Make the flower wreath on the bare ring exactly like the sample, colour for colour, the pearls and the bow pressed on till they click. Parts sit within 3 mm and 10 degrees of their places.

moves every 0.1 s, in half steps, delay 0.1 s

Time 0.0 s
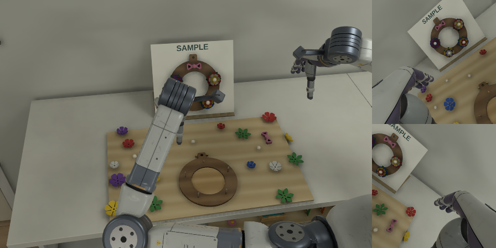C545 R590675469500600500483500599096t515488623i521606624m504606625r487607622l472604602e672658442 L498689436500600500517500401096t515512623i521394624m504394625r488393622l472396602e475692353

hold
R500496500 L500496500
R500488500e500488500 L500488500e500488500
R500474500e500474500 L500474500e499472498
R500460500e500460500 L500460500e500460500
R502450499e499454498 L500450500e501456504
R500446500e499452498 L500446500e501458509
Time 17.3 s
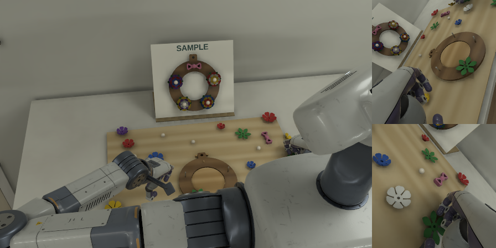C545 R599750456500600500449500586029t516517607i516577608m506544575r490540566l479539559e684671406 L482729409500600500456501410027t516483606i516424608m506456574r490460566l479461560e426649324

L394500481498468501500
L397504481498468501500
L408508483500468500500
L428512487500472500500
L455510492500480500500
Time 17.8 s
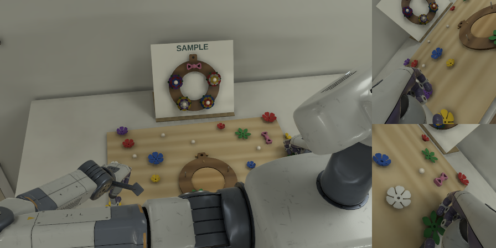C545 R599750456500600500449500586029t516517607i516577608m506544575r490540566l479539559e684671406 L457730405500600500482501402027t516483606i516424608m506456574r490460566l479461560e428635317

L479506498
hold
hold
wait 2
Rt500505499i500495500
hold
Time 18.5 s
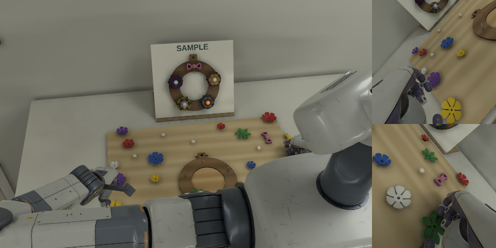C545 R599750456500600500449500586028t516517607i516577608m506544575r490540566l479539559e684671406 L453731404500600500489500401027t516483606i516424608m506456574r490460566l479461560e428635317

Rt501505500i501495500
Ri501495500
Ri500495500
Rt499498500i500499500m500500499
Rm500500498r500500498l500500499
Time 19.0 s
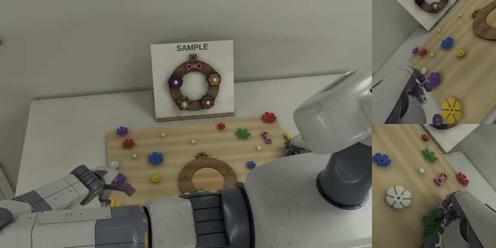C545 R599750456500600500449500586021t517521607i517571608m506544574r490540566l479539559e684671406 L453731404500600500489500401027t516483606i516424608m506456574r490460566l479461560e428635317

Rm500500497l500500498
Rt500503499i500498500m500500497r500500498
Rr500501498l501500498
hold
Rt500501500
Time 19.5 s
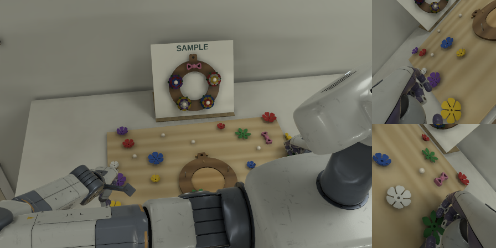C545 R599750456500600500449500586021t516521606i517571608m506544571r490541563l479539557e684671406 L453731404500600500489500401027t516483606i516424608m506456574r490460566l479461560e428635317

R500488500 L500506500
R499466498500502500500 L500520500
R482446495500508500500 L500522500
R456438489500514500500t500501500i500498500 L500514500
R423444480500516500500
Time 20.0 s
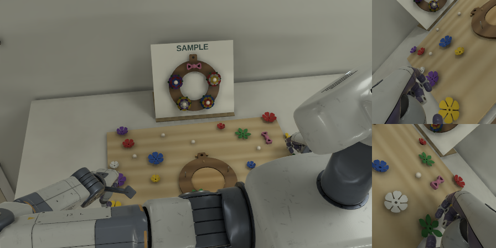C545 R597743456500600500452500588019t516522606i517569608m506544571r490541563l479539557e683669407 L453734404500600500489500401027t516483606i516424608m506456574r490460566l479461560e427637318

R421462481500512500500t501505500i501495500m500500504r500499504l500500503
R453484489
Rt501504500i501495500
R503500501500502500500t500503500i500495500
Ri500495500
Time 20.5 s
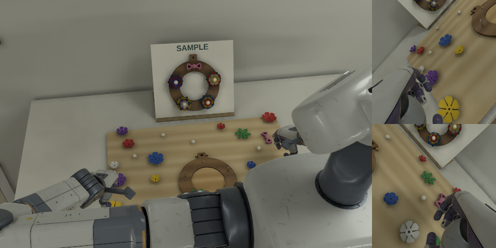C545 R585736453500600500458500591011t517527606i518563608m506543574r490540566l479539559e676672413 L453734404500600500489500401027t516483606i516424608m506456574r490460566l479461560e427637318

Rt500503500i500495500
R500502500t501504500i501495500
R500500500t500499500i499505500
Rt499486502i498519500
Rt498486502
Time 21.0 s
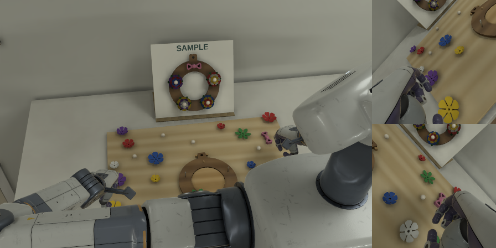C545 R586736453500600500459500591008t517530607i518561608m506544574r490540566l479539559e676672413 L453734404500600500489500401027t516483606i516424608m506456574r490460566l479461560e427637318

R500500500t498490501
Rt499497498
hold
hold
hold
hold
